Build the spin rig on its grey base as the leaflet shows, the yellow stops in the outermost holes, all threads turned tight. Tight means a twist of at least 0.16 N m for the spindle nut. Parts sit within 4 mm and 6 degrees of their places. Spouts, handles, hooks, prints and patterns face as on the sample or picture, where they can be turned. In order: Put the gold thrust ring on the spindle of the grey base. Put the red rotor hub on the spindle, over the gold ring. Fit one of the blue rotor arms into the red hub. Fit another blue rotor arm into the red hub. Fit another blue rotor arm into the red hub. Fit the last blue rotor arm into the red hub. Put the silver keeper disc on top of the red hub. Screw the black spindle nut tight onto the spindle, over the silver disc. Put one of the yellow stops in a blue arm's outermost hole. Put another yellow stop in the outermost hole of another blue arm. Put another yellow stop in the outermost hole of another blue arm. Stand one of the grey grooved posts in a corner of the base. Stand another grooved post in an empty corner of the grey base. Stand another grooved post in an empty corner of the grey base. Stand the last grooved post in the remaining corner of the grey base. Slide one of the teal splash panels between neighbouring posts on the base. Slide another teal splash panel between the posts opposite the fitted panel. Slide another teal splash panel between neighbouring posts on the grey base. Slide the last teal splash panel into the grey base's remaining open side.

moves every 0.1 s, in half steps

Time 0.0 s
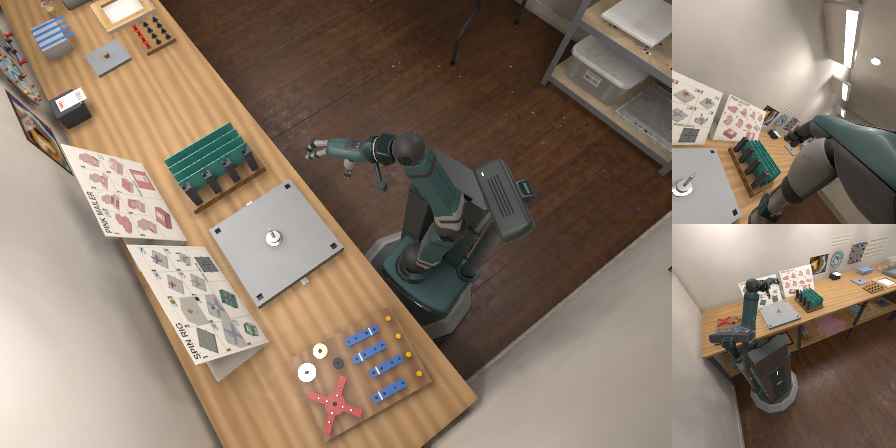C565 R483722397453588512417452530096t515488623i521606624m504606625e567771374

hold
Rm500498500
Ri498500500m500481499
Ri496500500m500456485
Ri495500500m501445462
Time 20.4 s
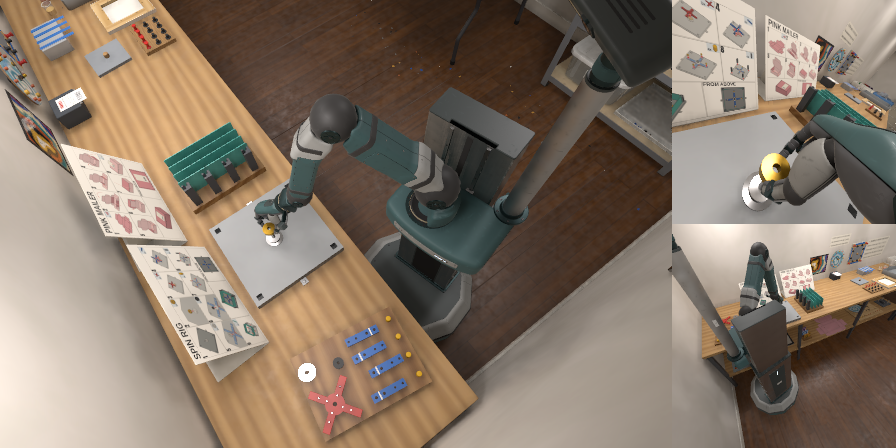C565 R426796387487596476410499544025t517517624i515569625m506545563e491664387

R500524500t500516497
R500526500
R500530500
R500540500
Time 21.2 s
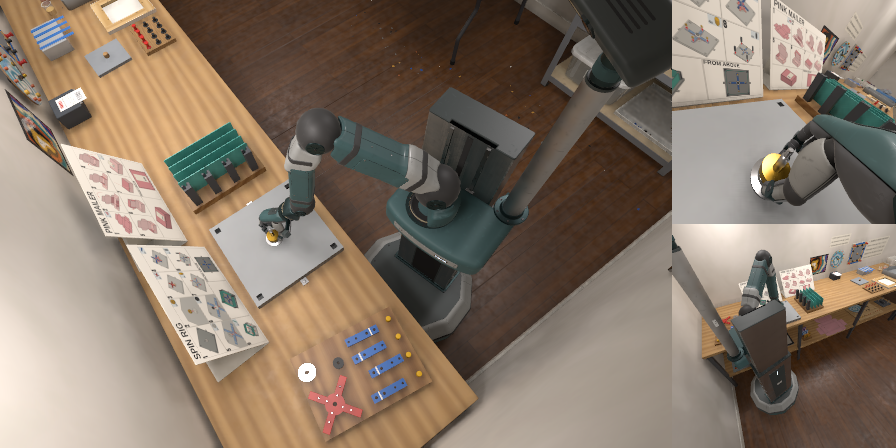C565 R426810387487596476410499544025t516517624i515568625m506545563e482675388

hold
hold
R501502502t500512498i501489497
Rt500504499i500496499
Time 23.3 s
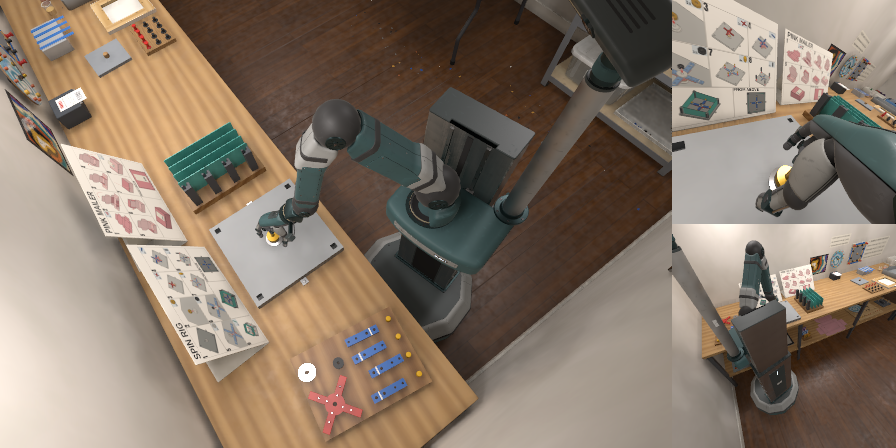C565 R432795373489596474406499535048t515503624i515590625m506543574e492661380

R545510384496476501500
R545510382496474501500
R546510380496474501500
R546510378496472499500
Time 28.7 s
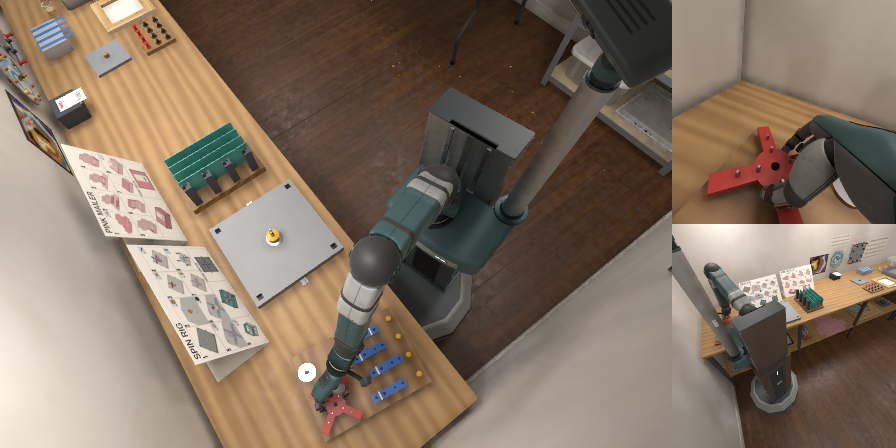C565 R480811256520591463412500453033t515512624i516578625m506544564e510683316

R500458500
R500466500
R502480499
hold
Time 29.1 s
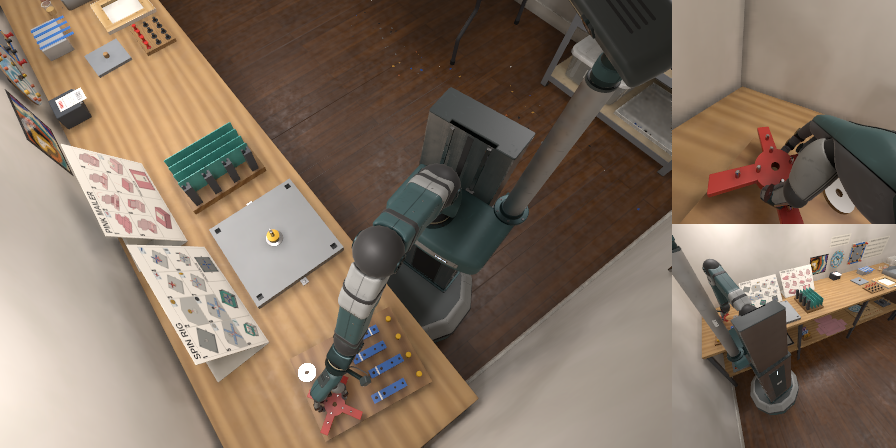C565 R480806256519591463412500453034t515513624i516578625m506544563e512678319

Rt503520497i501480496m500501499
R500498500
R500494500
R501476502
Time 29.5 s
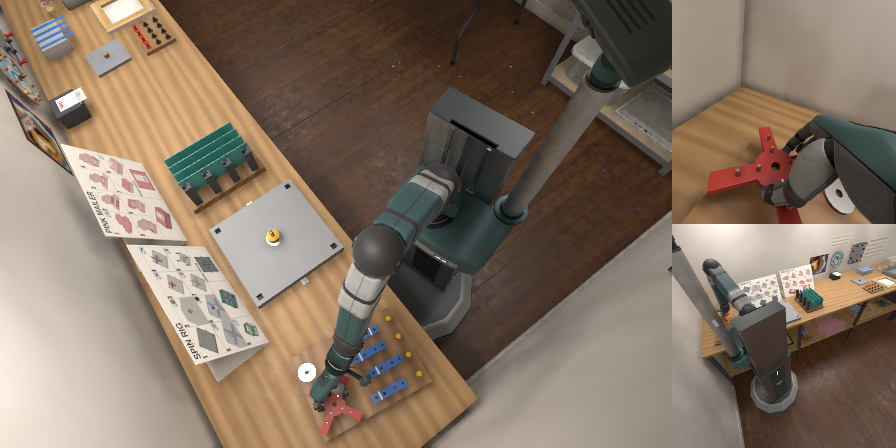C565 R480806255520591463412500453034t515513624i514578625m506545562e512678319

R500452506
R492424523498504501500
R483410546499510498500
R471428576499516498500
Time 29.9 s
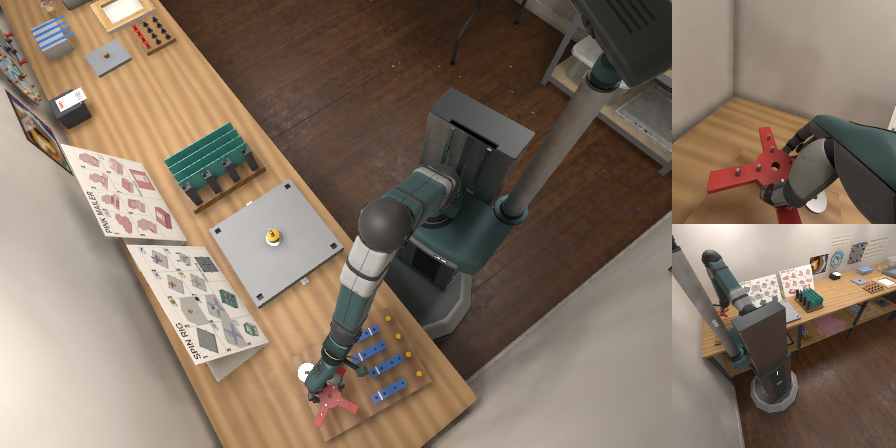C565 R477789262518591462409500458034t516513624i514578625m506545562e515666328

R461456602499520498500
R456480613499524498500t501522497i503479496
R455492618500526500500
R456498620500528500500
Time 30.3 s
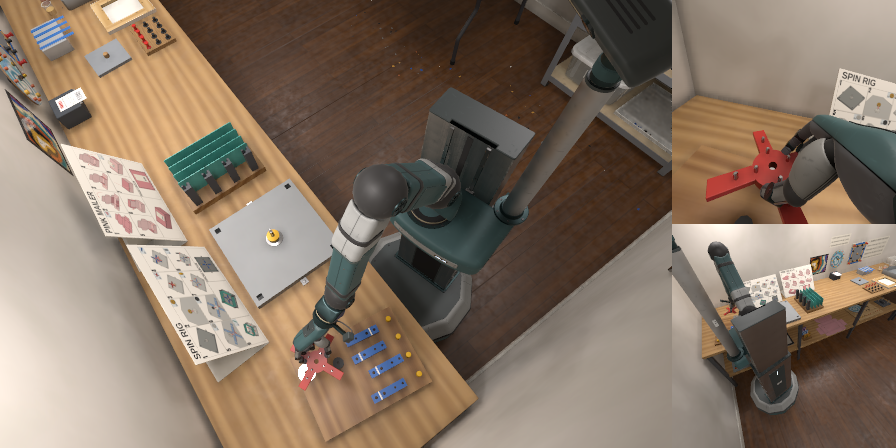C565 R468786286511590458403500475031t515514624i514576625m506545562e513658340

R454500620500530500500
R454500620499530498500
R452500623499532498500
R453500625500532500500
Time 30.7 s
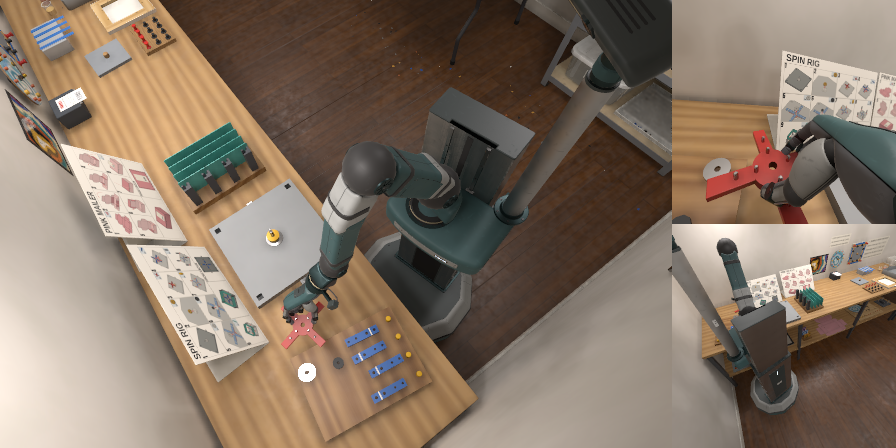C565 R458786311502590456400502498031t515514624i514576625m506545562e508656351

R454500622500532500500
R454500622500534500500
R452500623500534500500
R452498623500534500500
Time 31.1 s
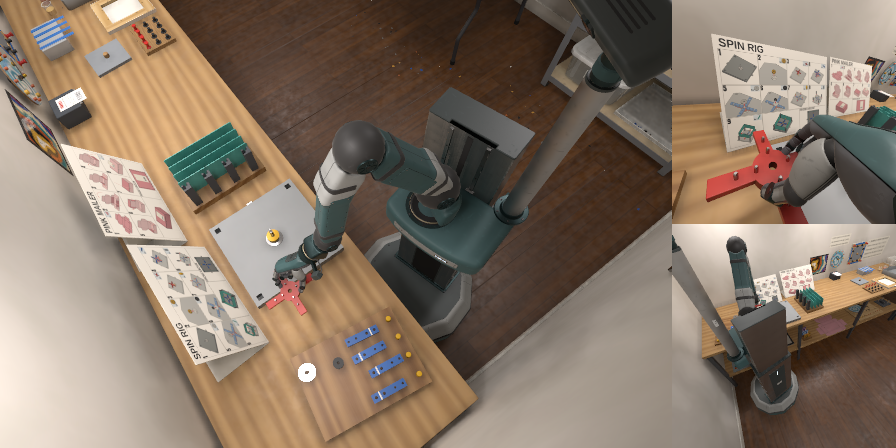C565 R447786336492590456403502523031t515514624i514576625m506545562e503655362

R453498625500534500500
R455500624500534500500
R455500624500534500500
R453500625500532500500
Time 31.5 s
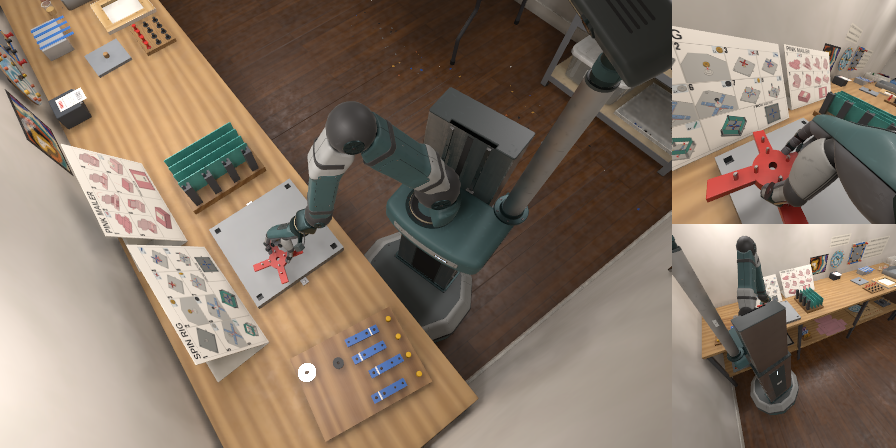C565 R437786362482589459411503546031t515514624i514576625m506545562e500655374

R455500624500532500500
R456504622499530502500
R461512610501526502500
R473526576500516500500
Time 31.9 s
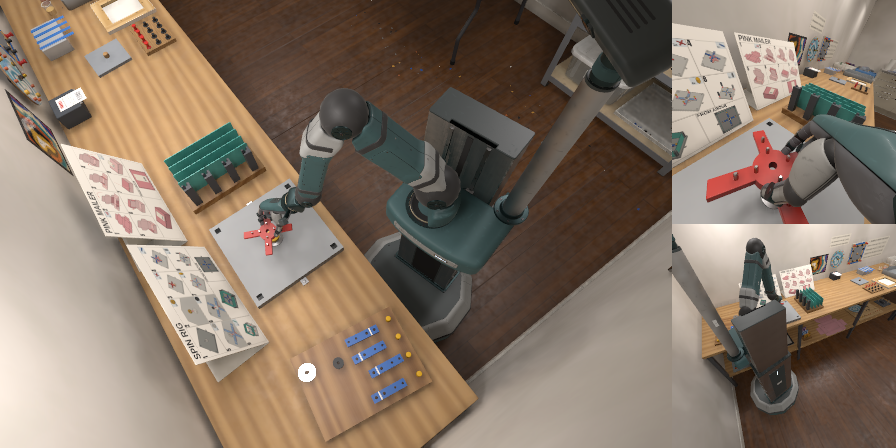C565 R428788385473589462422503562031t515514624i514576625m506545562e496658385

R488538539500508500500
R496528516
hold
hold
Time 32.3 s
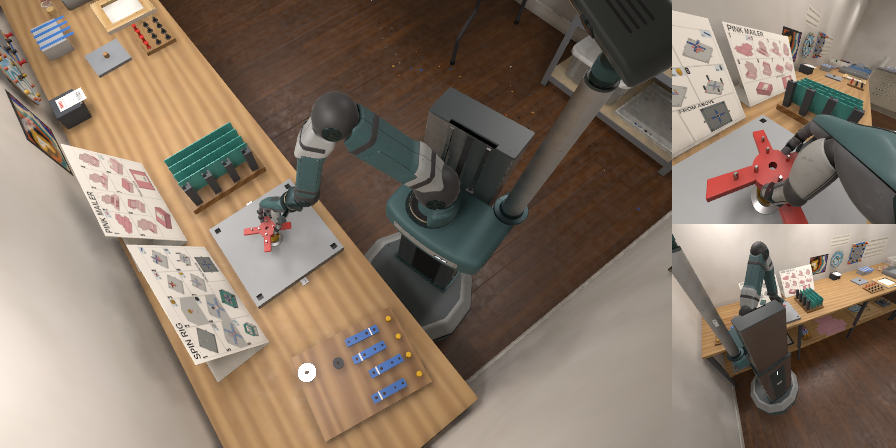C565 R427793388473589463423503564031t515514624i514576625m506545562e492663387

hold
R503498503500504506500
R507498502497506511500
R509498502495506514500
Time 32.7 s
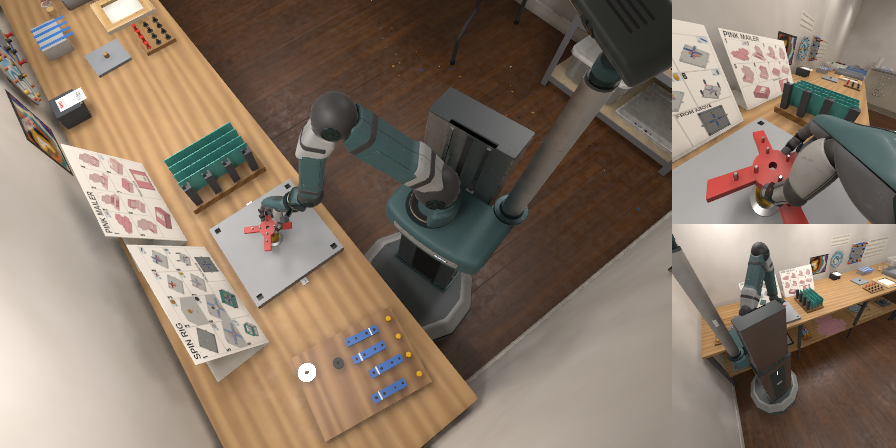C565 R427793388468587463425500566031t515514624i514576625m506545562e491663388

R509500502495506514500
R504508501
R502518499
R500524500
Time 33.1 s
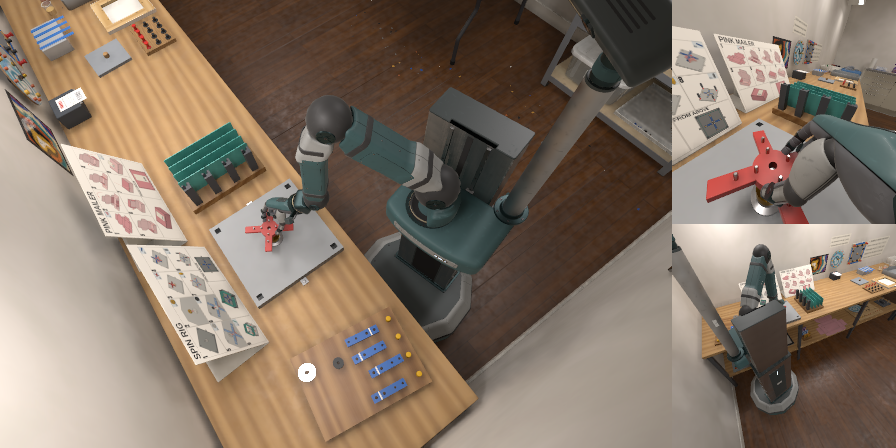C565 R428796388462584462427497568031t515514624i514576625m506545562e488667388

R500524500
R500530500
R502536499
R498542501
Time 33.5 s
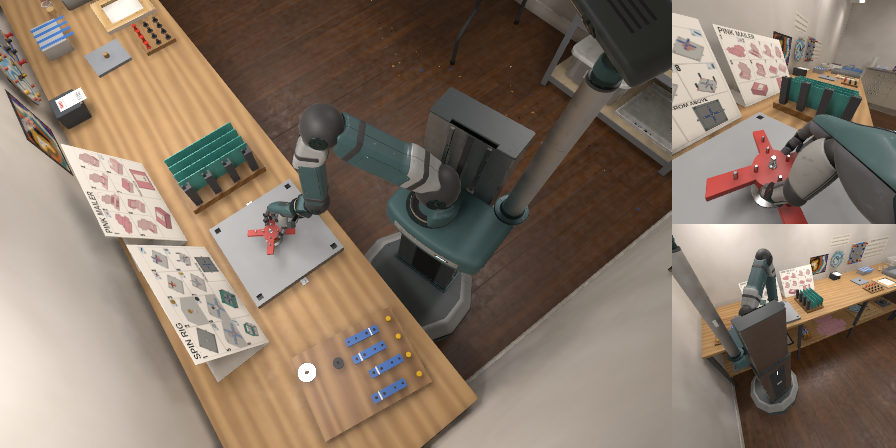C565 R428802388462584462427497568032t516514625i514576625m506545562e483673389

R498528501
R502512501
hold
hold
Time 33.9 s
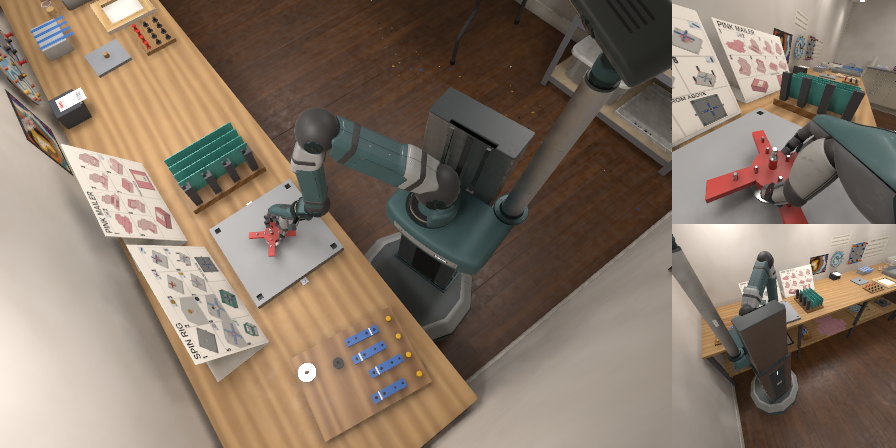C565 R428806388462585462427497568032t515514625i514575625m506545562e481676389

hold
hold
hold
R498496501504494493500t501518497i503484497
R496496499510488485500t501516498i502486498
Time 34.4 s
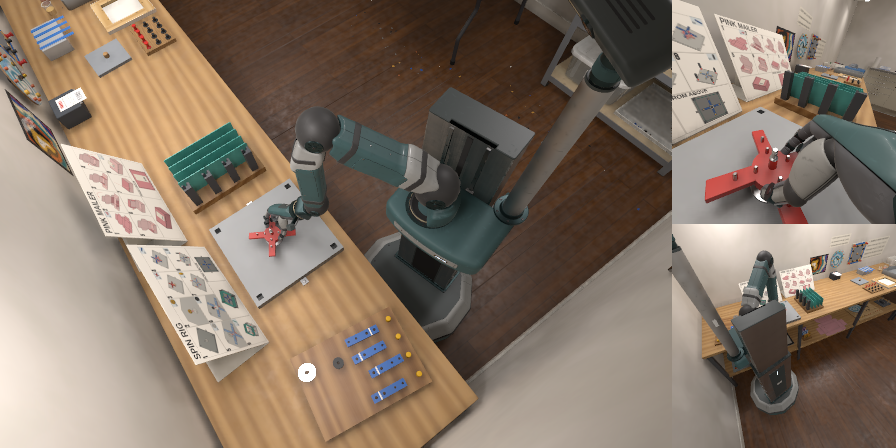C565 R428806388466587464425498566032t515514625i515575625m506545562e481676389

R495494497518478481500t501514498i502488498
R495494495523470479500t501512498i501489498
R494496493528462480500t501511499i501489499
R494496493531458483500i501490499
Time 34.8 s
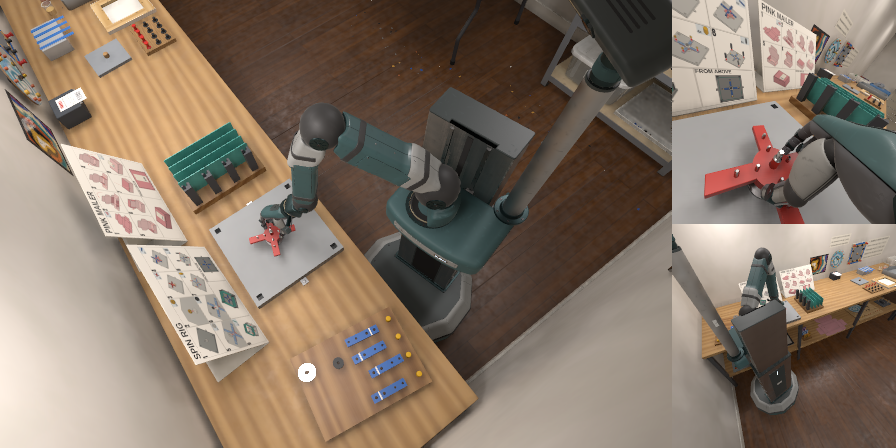C565 R427805388484595473413499549032t515514624i515576625m506545562e484671388

R497498495529460486500t501510499
R498498494524466489500
R498498494517474493500t501509499
R501498496512482497500t501508499i501490498
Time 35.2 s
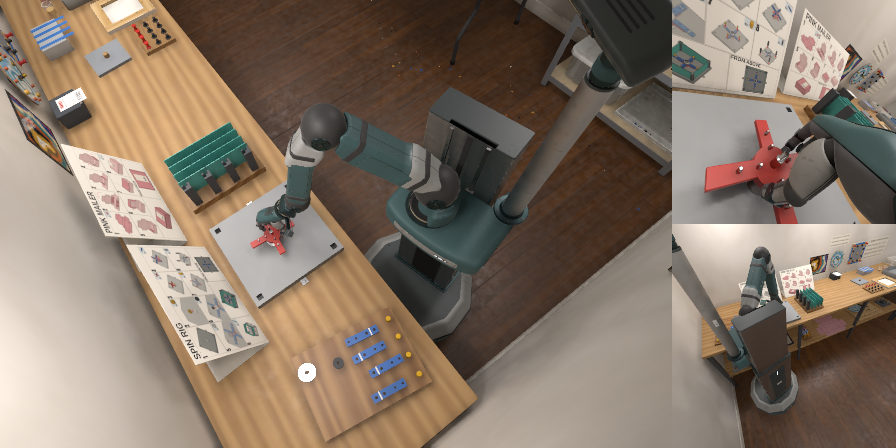C565 R427805388497599490403500524032t515514624i515577626m506545562e485670387

R501498496
hold
hold
R501502498t501506500i501492500
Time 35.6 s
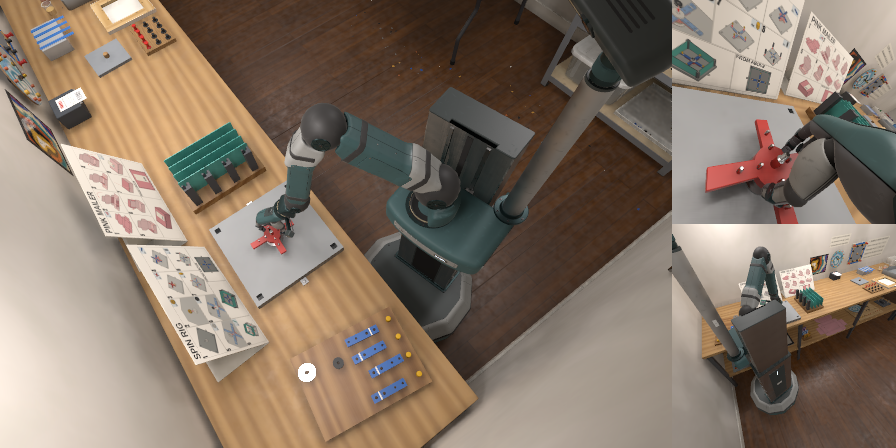C565 R427805388498600492402500522032t514515624i515578625m506545562e485670386

Rt500502500i500497500
Rt500499500i500501500
R502498499t500497500i500503500
R502488499t501495500i501505500
R502476499t501489500i501512500m500499505
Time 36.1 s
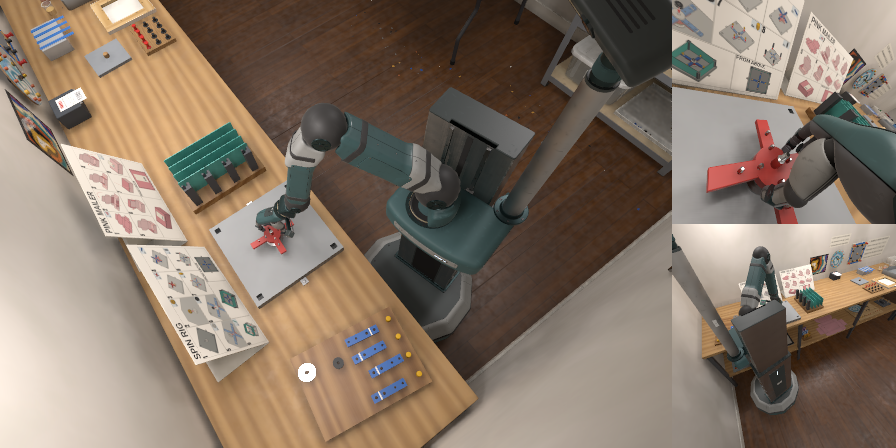C565 R427805387498600492402500522037t514512624i515581625m506545562e486669386

R502462499t501491500m500498507
R500454500i500505500m500499508
R500456500t500499500m500500506
R500464500m500500505
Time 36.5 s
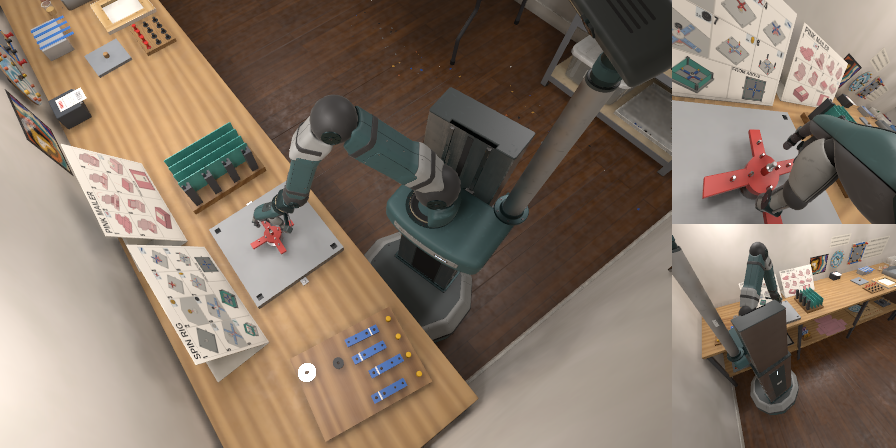C565 R427796387497600491402499522049t515503624i515591626m506544571e492663386

R500478500
hold
hold
hold
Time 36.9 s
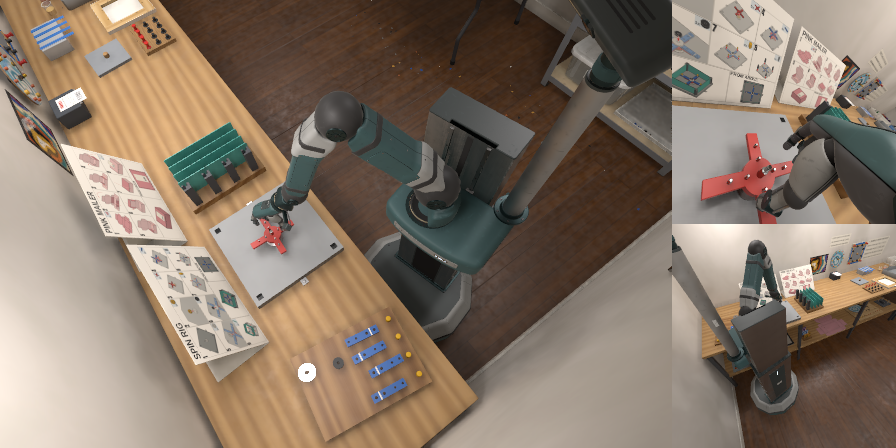C565 R427793387498600491402500522048t515503624i515590626m506543574e494661385

R503500479502492499500t500511500i500489500
R506502453504482501500
R510504423509470502500t500511500i500490500
R514508397511462503500t500510500i500490500
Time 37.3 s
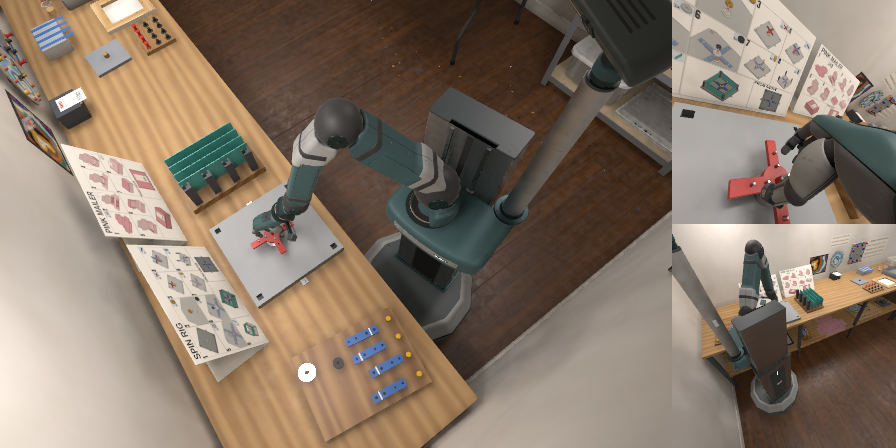C565 R429794376498600496400498506031t515515625i515579626m506543574e494661381

R517508379512456505500t500508500i500495500
R519508373512454505500t500502500i500495500
R519508371512454505500t500502500
R520510368510454508500t500502499i500494499
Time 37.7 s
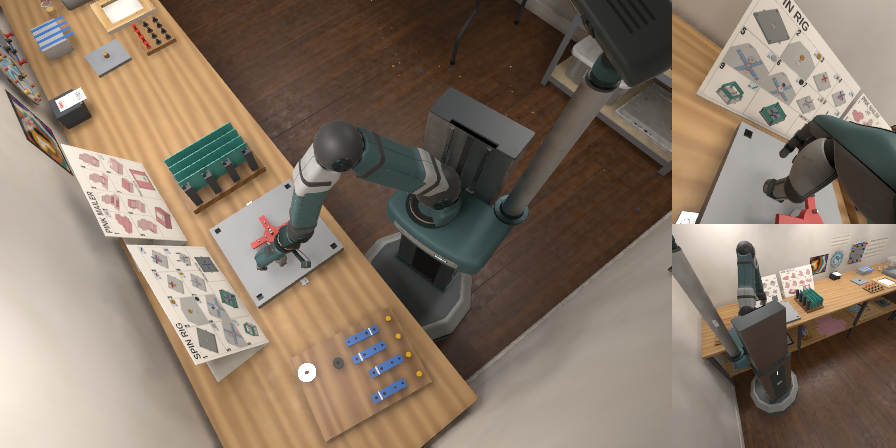C565 R433795350493600504404495471023t515520625i515572626m506543574e493662368

R524510367510452508500t500502500i500499500
R531510367510452508500
R538510372511452509500
R547510375511452511500
